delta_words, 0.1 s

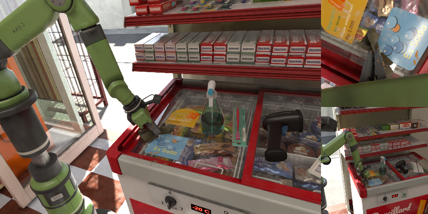R -68 487 637, 44 89 9, 20 0 -98, 5. Camera 488, -7 51 86, 99 13 0

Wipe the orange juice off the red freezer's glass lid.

R down 1 tipaway 0 open 2
